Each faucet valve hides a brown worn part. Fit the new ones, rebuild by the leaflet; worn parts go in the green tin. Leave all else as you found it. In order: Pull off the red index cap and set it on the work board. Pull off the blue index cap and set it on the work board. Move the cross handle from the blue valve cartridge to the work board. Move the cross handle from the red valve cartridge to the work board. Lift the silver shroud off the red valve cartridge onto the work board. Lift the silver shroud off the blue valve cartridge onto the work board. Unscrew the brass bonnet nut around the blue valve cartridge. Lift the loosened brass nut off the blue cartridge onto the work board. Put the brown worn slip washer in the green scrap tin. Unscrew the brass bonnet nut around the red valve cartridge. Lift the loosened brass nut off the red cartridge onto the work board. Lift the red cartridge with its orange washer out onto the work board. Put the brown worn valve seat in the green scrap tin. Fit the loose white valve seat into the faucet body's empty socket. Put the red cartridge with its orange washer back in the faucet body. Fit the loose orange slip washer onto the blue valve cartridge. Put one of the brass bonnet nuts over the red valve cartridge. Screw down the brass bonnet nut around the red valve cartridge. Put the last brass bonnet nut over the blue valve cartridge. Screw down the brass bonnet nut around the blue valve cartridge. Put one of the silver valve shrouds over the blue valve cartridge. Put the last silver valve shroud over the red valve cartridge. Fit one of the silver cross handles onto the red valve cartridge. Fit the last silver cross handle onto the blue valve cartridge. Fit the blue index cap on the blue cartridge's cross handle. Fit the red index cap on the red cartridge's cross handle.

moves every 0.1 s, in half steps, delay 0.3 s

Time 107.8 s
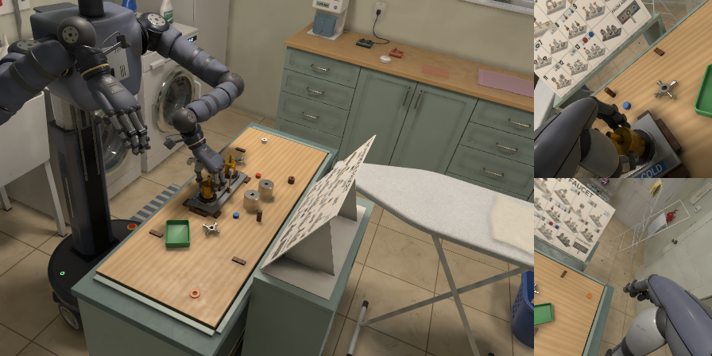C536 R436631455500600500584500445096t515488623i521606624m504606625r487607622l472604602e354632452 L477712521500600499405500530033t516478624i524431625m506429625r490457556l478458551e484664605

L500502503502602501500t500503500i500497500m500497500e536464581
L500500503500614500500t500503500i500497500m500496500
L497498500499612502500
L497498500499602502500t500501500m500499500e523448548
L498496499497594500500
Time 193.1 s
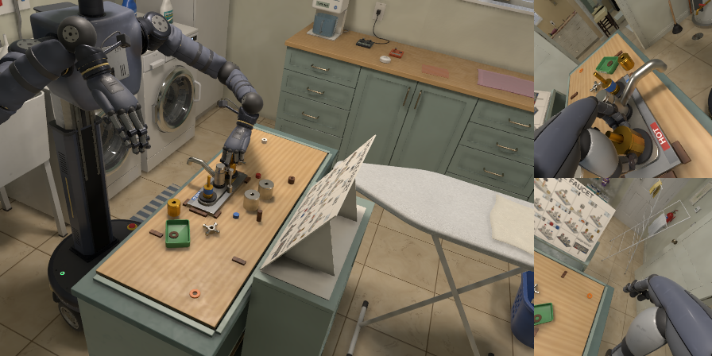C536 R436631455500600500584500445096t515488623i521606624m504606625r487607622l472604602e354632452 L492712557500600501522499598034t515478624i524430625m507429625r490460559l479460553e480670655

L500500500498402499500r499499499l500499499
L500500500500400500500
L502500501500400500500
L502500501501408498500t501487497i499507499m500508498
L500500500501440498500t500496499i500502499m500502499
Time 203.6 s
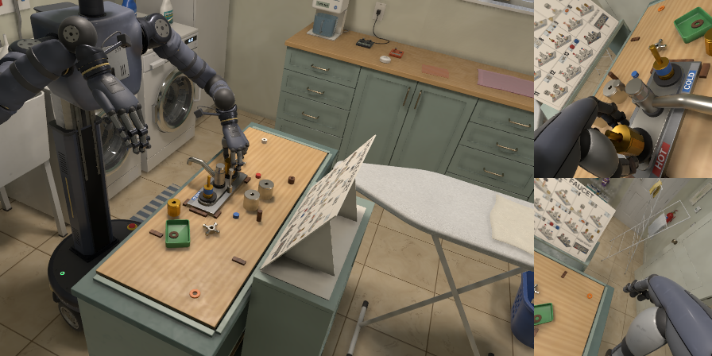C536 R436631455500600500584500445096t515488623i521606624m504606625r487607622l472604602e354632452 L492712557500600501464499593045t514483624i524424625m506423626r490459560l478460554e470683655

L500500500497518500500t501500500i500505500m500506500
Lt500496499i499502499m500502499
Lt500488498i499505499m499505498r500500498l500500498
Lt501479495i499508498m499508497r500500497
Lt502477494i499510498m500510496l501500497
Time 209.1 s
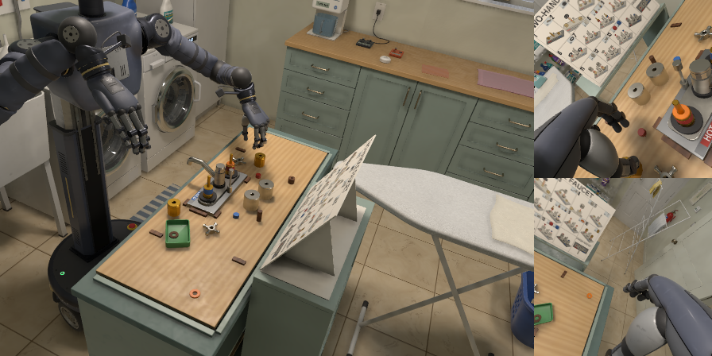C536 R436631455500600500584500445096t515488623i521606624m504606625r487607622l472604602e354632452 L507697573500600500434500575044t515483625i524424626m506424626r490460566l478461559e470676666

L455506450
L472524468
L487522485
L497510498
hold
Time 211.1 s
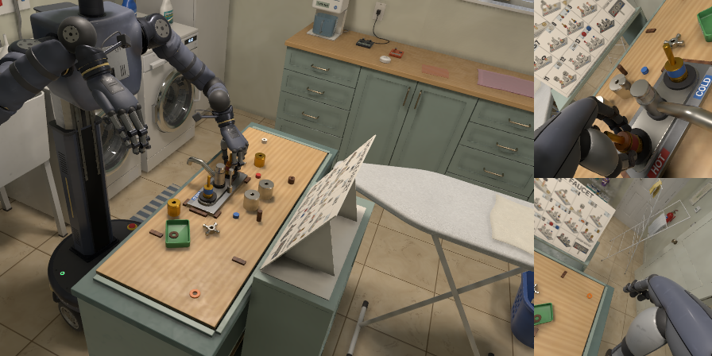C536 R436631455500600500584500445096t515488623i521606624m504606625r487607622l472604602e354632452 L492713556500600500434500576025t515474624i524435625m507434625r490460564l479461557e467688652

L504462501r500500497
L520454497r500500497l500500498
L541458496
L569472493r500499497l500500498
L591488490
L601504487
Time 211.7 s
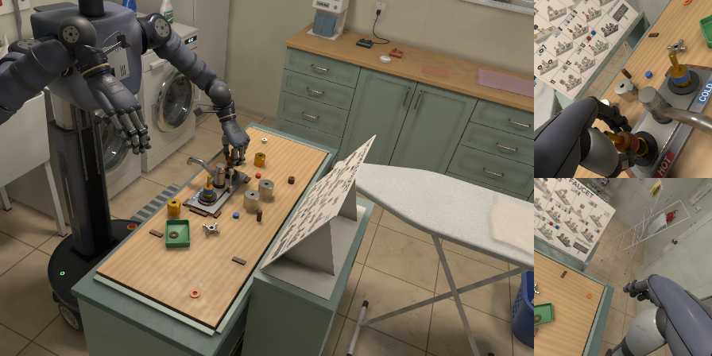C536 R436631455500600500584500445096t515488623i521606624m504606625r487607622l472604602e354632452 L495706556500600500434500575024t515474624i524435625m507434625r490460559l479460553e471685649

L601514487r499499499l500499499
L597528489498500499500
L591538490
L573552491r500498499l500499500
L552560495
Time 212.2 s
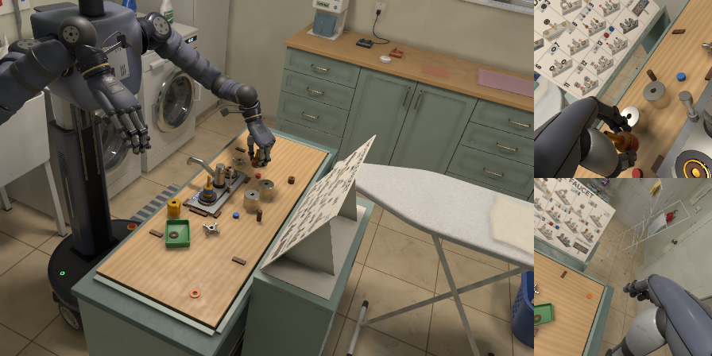C536 R436631455500600500584500445096t515488623i521606624m504606625r487607622l472604602e354632452 L519705553499600501435499576024t515474624i524435625m507434625r490458557l479460551e477680642

L525562497
L507556501
L497542500
L497528500t500489498i499505499m499506499
L498514499t500496500i500502500m500502500
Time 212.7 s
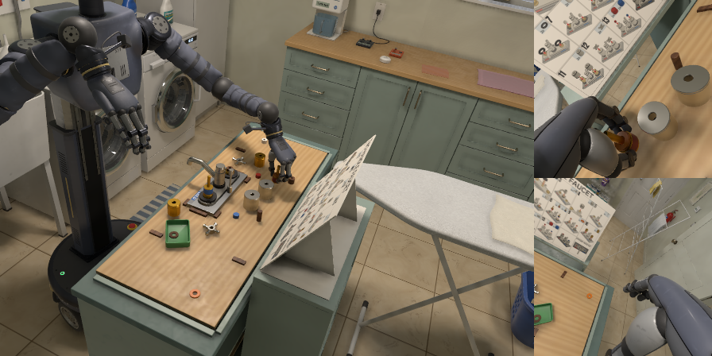C536 R436631455500600500584500445096t515488623i521606624m504606625r487607622l472604602e354632452 L534720551499600500435499576024t515474624i524435625m507434625r490457556l478458551e476682637

L500506500t500501500i500499500m500499500
Lt500502500i500498500m501498500
Lt500503500i500496500m500496500
Lt500504500i500495500m500496500
Lt500505500i500493500m500494500r500502503l500502504
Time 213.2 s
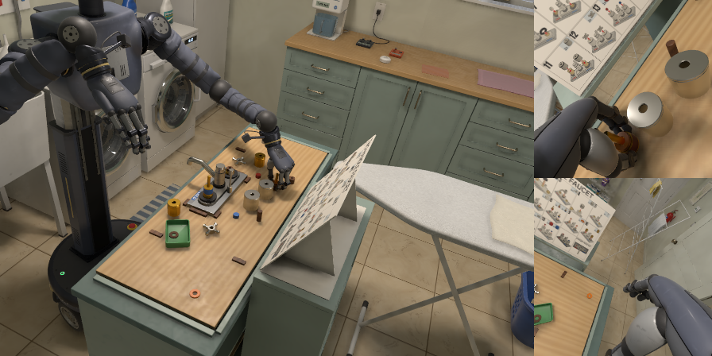C536 R436631455500600500584500445096t515488623i521606624m504606625r487607622l472604602e354632452 L533725551500600500434500576026t515475625i524435626m506434626r490457556l478458551e475683637

Lt500503500r500504505l500501503
Lr500501505l501502506
L500496500r500501503l501501504
L500474500r500500502l500500503
L500446500r500500502l500500502
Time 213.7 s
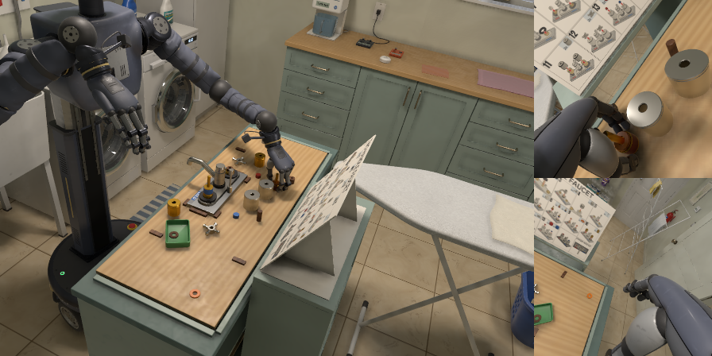C536 R436631455500600500584500445096t515488623i521606624m504606625r487607622l472604602e354632452 L533725551500600500434500576039t515480625i524427625m507427626r490459559l478460554e475684637

L500420500r500500502
L496412502500502500500r500500502
L480422503500510500500r500500502l501500501
L458442505500516500500r500500502
L428462508500518500500e499494534
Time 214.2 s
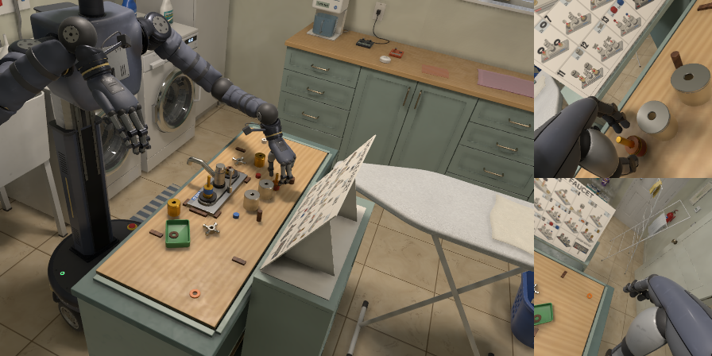C536 R436631455500600500584500445096t515488623i521606624m504606625r487607622l472604602e354632452 L533713551500600500435500576040t515481625i524426625m507426626r490459563l478461559e478679638

L405480512500520503500
L393496514500520503500
L393510514502518501500
L396526513502520501500
L403540511499520502500
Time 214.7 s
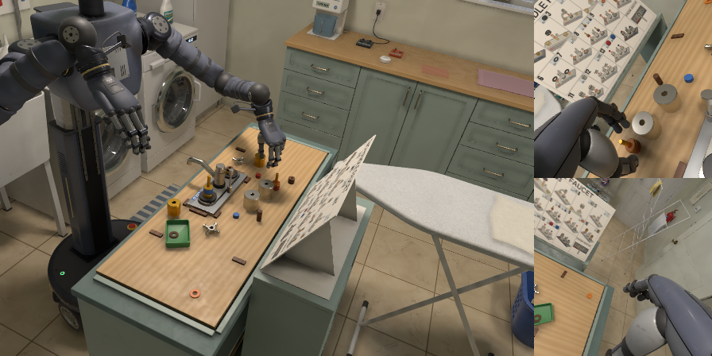C536 R436631455500600500584500445096t515488623i521606624m504606625r487607622l472604602e354632452 L516701553500600500447500585040t515481625i524426625m507426626r490460566l479461559e477679646

L430550509499518502500
L458552505500516503500t500495500i500505500m499505500
L483542502t500487500i500512500m499513500
L496528499500504500500i500513500m500513500
L498514499t500488500i500512500m500512500
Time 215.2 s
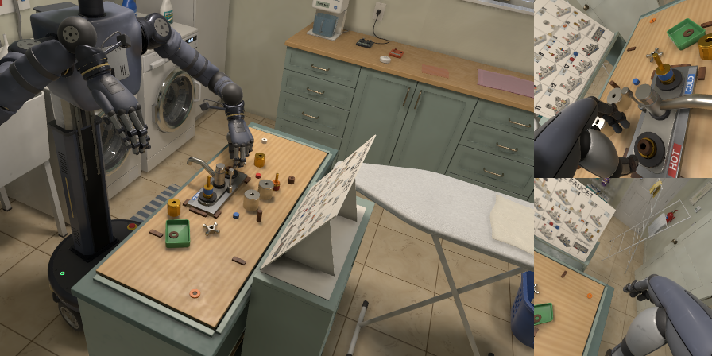C536 R436631455500600500584500445096t515488623i521606624m504606625r487607622l472604602e354632452 L493710556500600500462500592040t515481625i524426625m507426626r490460566l479461559e470683655

L500506500500500500500t501497499i499502499m500502499
L499504502t501492497i499502498m500503497r500500498l500500498
Lt502487495i499504498m500506496r500500497
Lt501487496i499505498l501500497
Li499506498r500500497
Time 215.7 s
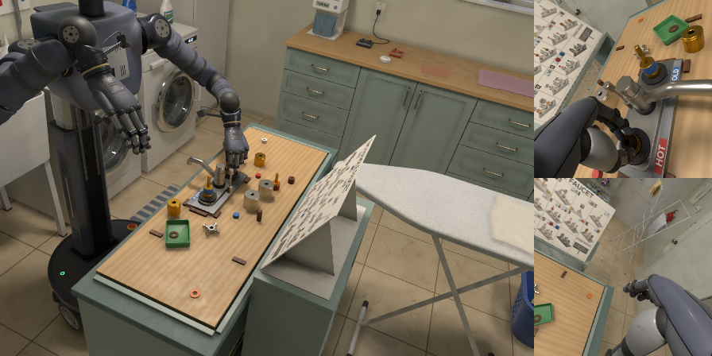C536 R436631455500600500584500445096t515488623i521606624m504606625r487607622l472604602e354632452 L492715556500600500464500593016t515470625i524440626m506438627r490460566l479461559e469684656

L500498500t501489497i499505499r500500497l501500498
L500480500t501493498i499503500m500504499l500500498
L500456497t500495499i500501500m500503499r500500497l500500498
L497430490500504500500t500496499l500500498
L493416479500508500500t500497499r500499498l500499499
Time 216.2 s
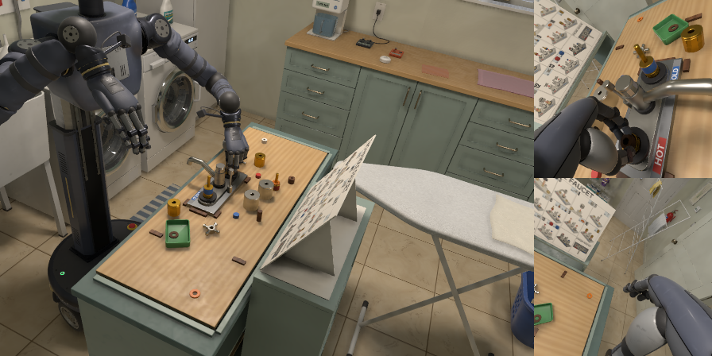C536 R436631455500600500584500445096t515488623i521606624m504606625r487607622l472604602e354632452 L492714557500600500464500593015t515468624i524439625m506438625r490460561l479461555e469684656

L484422455500510500500
L475438430500512500500m500503499r499499500
L469460413502512501500i499501500r499499501
L465476402500512500500m500502500l500500501
L461490399500510500500r500500501
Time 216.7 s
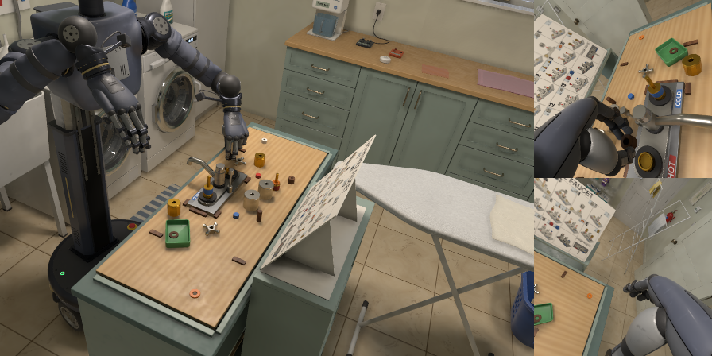C536 R436631455500600500584500445096t515488623i521606624m504606625r487607622l472604602e354632452 L490697550500600500470500595016t515469624i524439625m507438625r490459558l479460553e475680648

L461500399500508500500
L463508401498508499500m499503498
L463514401498510499500t500496499i500502499
L465520402498510499500l501500499
L465524402497508500500m500503499r500499499
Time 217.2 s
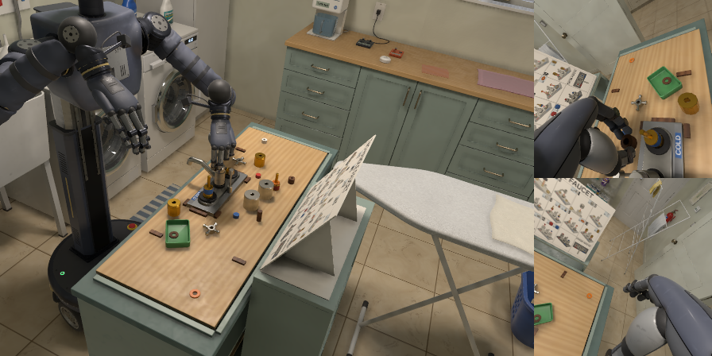C536 R436631455500600500584500445096t515488623i521606624m504606625r487607622l472604602e354632452 L479693521500600501480499598016t515469624i523438626m506437626r490459560l478460554e477679616

L463530403497508500500t500495499
L465534405498510499500
L467540406498510499500
L467548412498510499500e470480434
L474554429498512499500e487472452
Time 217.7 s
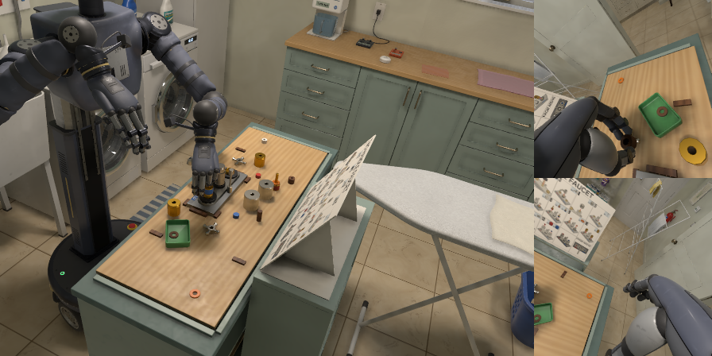C536 R436631455500600500584500445096t515488623i521606624m504606625r487607622l472604602e354632452 L470699498500600501487499599016t515469624i524439625m506438625r490458559l479460554e472678598

L484552452497512500500e497472468
L494534478497508500500e501484486
L499512494
Lt499497500i500501500m500502500
Lr500500501
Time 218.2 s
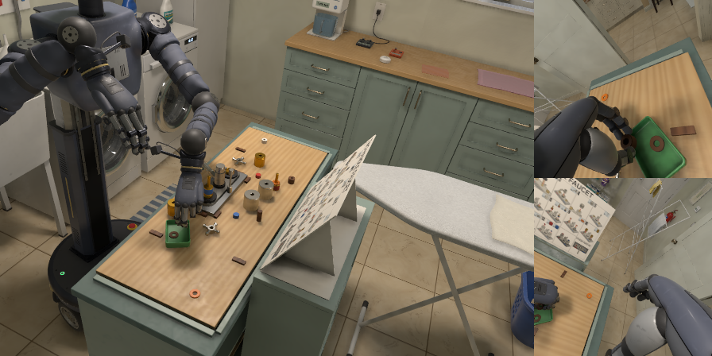C536 R436631455500600500584500445096t515488623i521606624m504606625r487607622l472604602e354632452 L464711479500600501498499600016t515469624i524439625m506438625r490458559l479460554e466672582

L500504500l500500501
L501520498t500497499e502500501
L503538500e506496502
L504544501e508494503
L502542501e506494502
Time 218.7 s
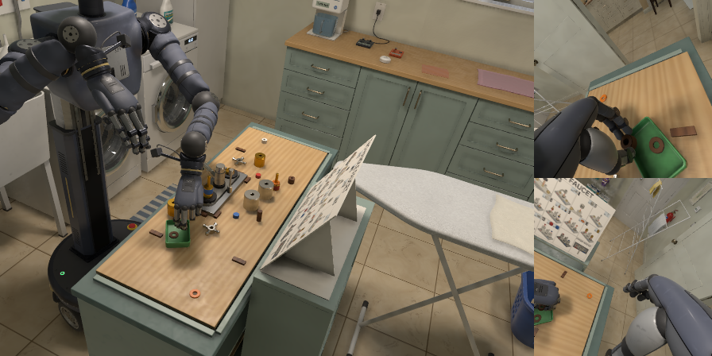C536 R436631455500600500584500445096t515488623i521606624m504606625r487607622l472604602e354632452 L464713479500600500498500600017t514469625i524439625m506437626r490458560l479460554e466672582

L502530501e504494501
L502520501e503494500
L502510501t500499500i500501500m500501500e506492499
L500506500t500501500i500499500m500499500e506492499
Lt500502500i500497500m500497500
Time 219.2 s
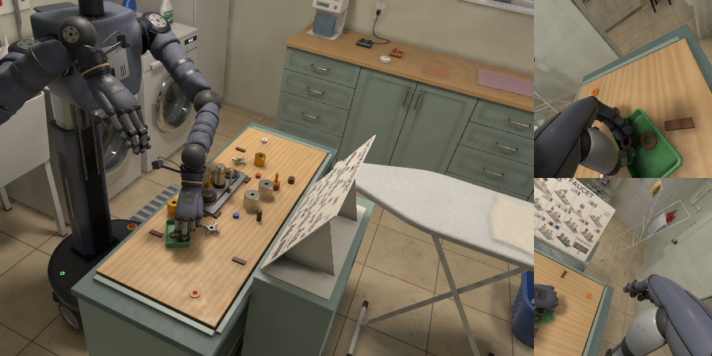C536 R436631455500600500584500445096t515488623i521606624m504606625r487607622l472604602e354632452 L464723478500600500498500600017t514469624i524439625m506437626r490458560l478460554e468670582

Lt500503500i500496500m500496500
Lt500504500i500495500m500494500
Lt500503500
Lm500494501
Lm500495501
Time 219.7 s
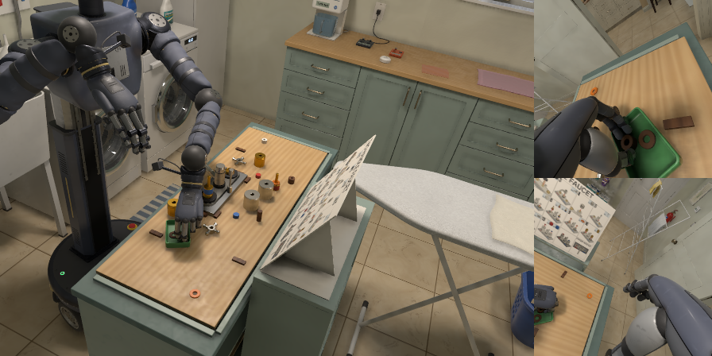C536 R436631455500600500584500445096t515488623i521606624m504606625r487607622l472604602e354632452 L464724479500600500498500600021t514472624i524435625m506436625r490458560l478460554e469669582

L500496500t500503500i500496500m500491501r500500501l500500501
L500474500t501506500i500493500m500488501r500501503l500501502e516474499
L501448498t501506500m500489500r500501504l500501504e526458500
L502424501m500497500r500502503l501501503e526456500
L502414507502498501500m500503500r500500502e525460504
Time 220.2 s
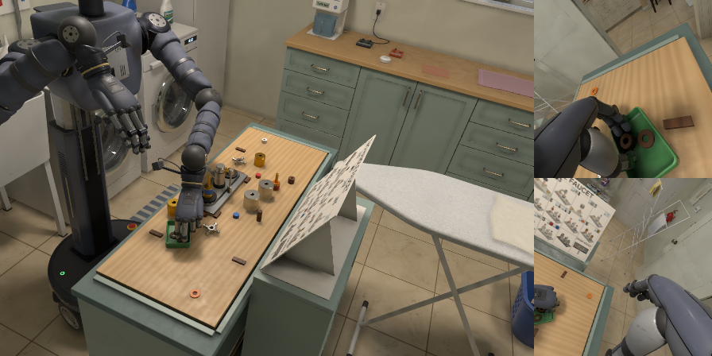C536 R436631455500600500584500445096t515488623i521606624m504606625r487607622l472604602e354632452 L464722479500600500498500600034t514477624i524429625m506426626r490459561l478460555e470667582

L509422525502494501500r500500502l501500501
L518442549500492500500l500500501
L529458573500492500500
L536470591500492500500
L540478599502492501500
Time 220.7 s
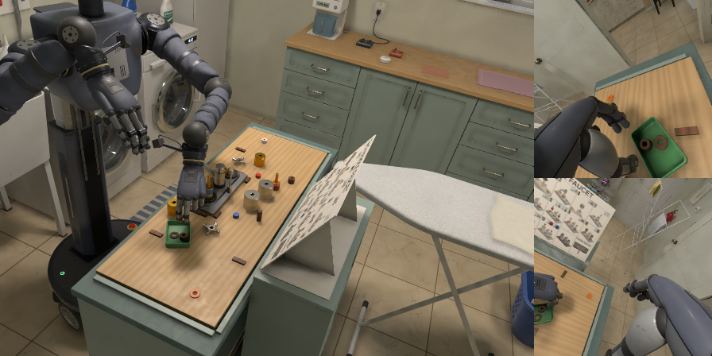C536 R435631455500600500584500445096t515488623i521606624m504606625r487607622l472604602e354632452 L466703484500600500495500600040t515481624i524426625m506425626r490460565l479461559e478658587

L539484601502494501500
L539490601502494501500
L539494601502494501500
L540496602502496501500
L540498602502496501500
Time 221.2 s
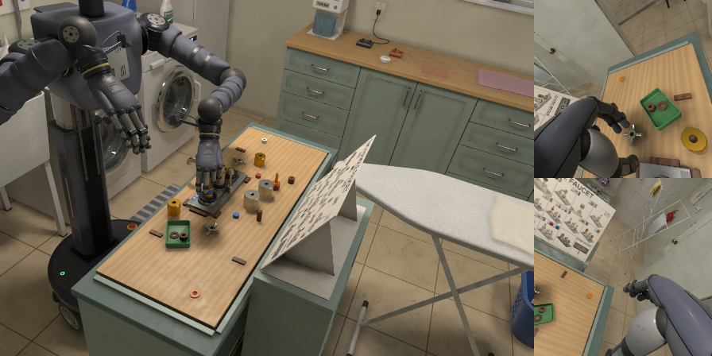C536 R436631455500600500584500445096t515488623i521606624m504606625r487607622l472604602e354632452 L476697509500600500488501599040t515481624i524426625m506425626r490460566l479461559e488658612

L540500602502496501500
L540502602500496500500
L539504601500496500500
L539504601502496501500
L540506599502494501500
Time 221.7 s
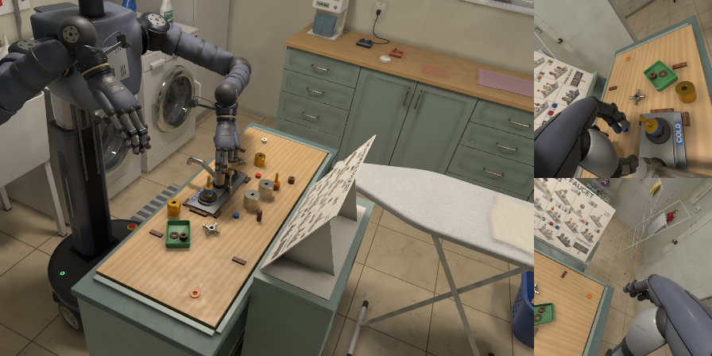C536 R436631455500600500584500445096t515488623i521606624m504606625r487607622l472604602e354632452 L487696536500600499484501599040t515481624i524426625m506425626r490460566l479461559e490657639

L540508599
L539508601500496500500
L540508602500496500500
L539510601502496501500
L540512599502494501500
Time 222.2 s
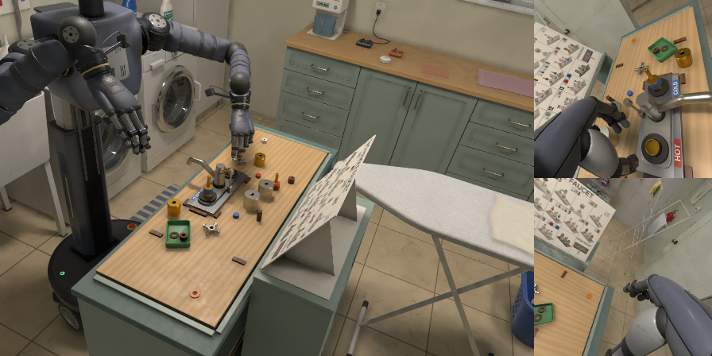C536 R436631455500600500584500445096t515488623i521606624m504606625r487607622l472604602e354632452 L496698560500600500480500598040t515481624i524426625m506425626r490460566l479461559e485653661

L540516599500494500500
L540516599500496500500
L540518599500496500500
L538520598500494500500
L537526599500494500500
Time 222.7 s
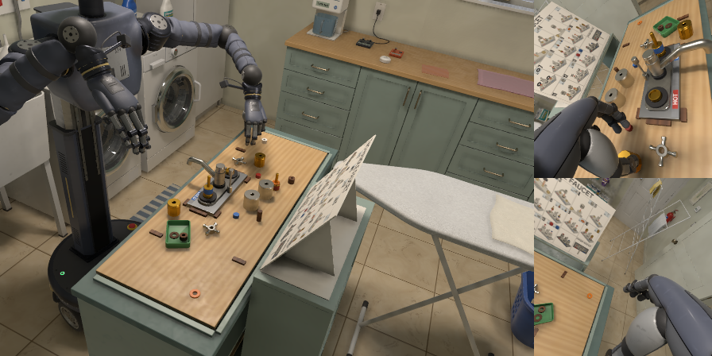C536 R436631455500600500584500445096t515488623i521606624m504606625r487607622l472604602e354632452 L507701589500600500475500597040t515481624i524426625m506425626r490460566l479461559e472642685

L538528598502494501500
L538534595502492501500
L535542588500492500500
L528550572501492498500
L519552550501492498500
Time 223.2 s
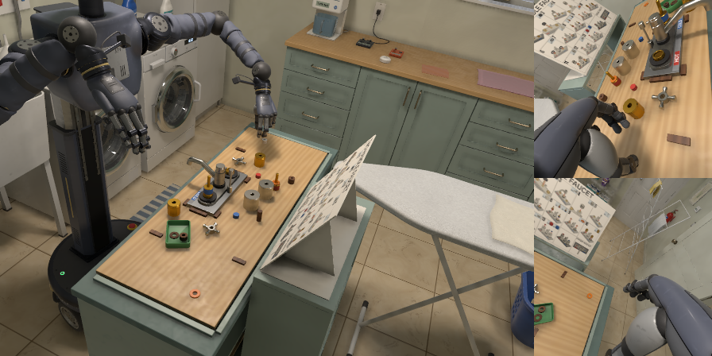C536 R436631455500600500584500445096t515488623i521606624m504606625r487607622l472604602e354632452 L517707613499600500470500596040t515481624i524426625m506425626r490460566l479461559e464635693

L509534525500494500500
L501512508
hold
hold
L500500500
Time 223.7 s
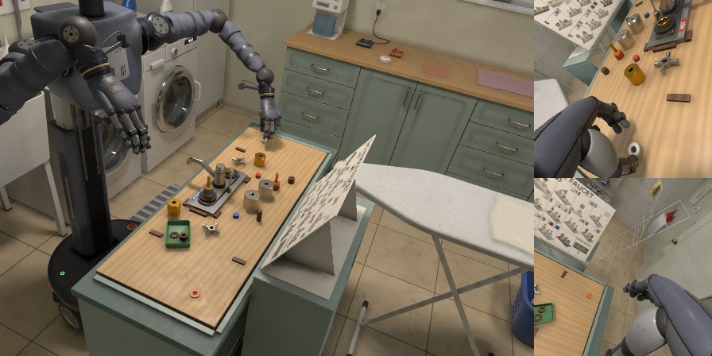C536 R436631455500600500584500445096t515488623i521606624m504606625r487607622l472604602e354632452 L522718627500600499464500593040t515481624i524426625m506425626r490460566l479461559e462634695

hold
L502494501500508500500
L504480505501520498500
L505486506501526498500
L502510504500522500500
L502532501499512502500
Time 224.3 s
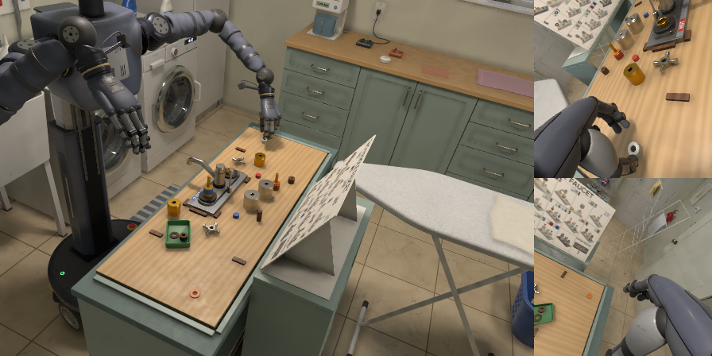C536 R436631455500600500584500445096t515488623i521606624m504606625r487607622l472604602e354632452 L522717627500600500466500594040t515481624i524426625m506425626r490460566l479461559e462634695

L502544501
L500542500t500492500i500508500m501509499
L498530499t500488500i500512500m501513499
L499516502t500489500i500512500m500513500
L499508502t500489500i500511500m500510500
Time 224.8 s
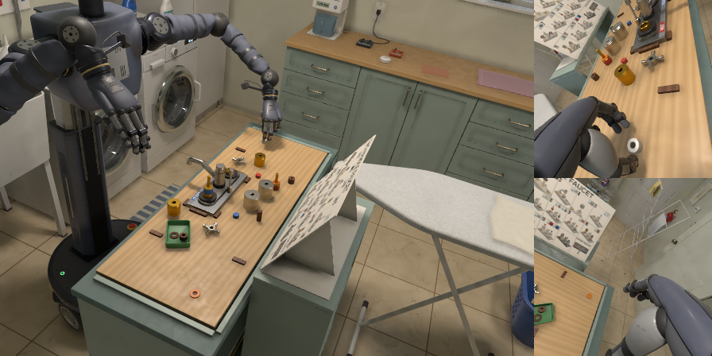C536 R436631455500600500584500445096t515488623i521606624m504606625r487607622l472604602e354632452 L523721628500600500481500598040t515481624i524426625m506425626r490460566l479461559e464637693

L500504500t500499500i500506500m499500500
Lt500499499i499501499m500502499
Lt501493497i499502498m500504497r500500499l500500499
Lt502487496i499504498m500507497r500500497l501500497
Lt501490497i499503499m500505498
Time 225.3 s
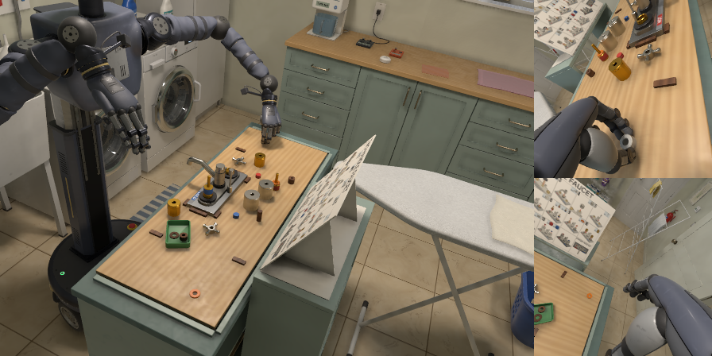C536 R436631455500600500584500445096t515488623i521606624m504606625r487607622l472604602e354632452 L523725628500600500480500598016t515470625i525440626m506438626r490460566l479461559e465639692

L500488500t500493498m500504499r500500497
L498470499t500495499i499502500r500500497l501500498
L498450499t500496499m500504499l500500498
L498436499t500496499i500502499m500503499r500500497l500500498
L495434484t500496499i500501499r500499498l500499499
